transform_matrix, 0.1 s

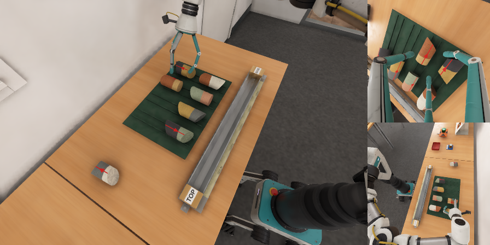R 723 -264 77, 6 43 -90, -13 -89 -43, 90, tips 0 -52 199, 45 26 200, -44 26 200. Base. Camera 473 249 584, 21 -46 -86, -92 -39 -1
matrix: 0.990 -0.128 0.060 0.723 -0.141 -0.892 0.429 -0.264 -0.001 -0.433 -0.901 0.077; gripper: 0.090; thumb: 0.000 -0.052 0.199; index: 0.045 0.026 0.200; middle: -0.044 0.026 0.200
base: 0.000 0.000 0.000

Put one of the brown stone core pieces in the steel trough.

matrix: 0.990 -0.128 0.060 0.723 -0.141 -0.892 0.429 -0.262 -0.002 -0.433 -0.901 0.073; gripper: 0.091; middle: -0.044 0.026 0.199
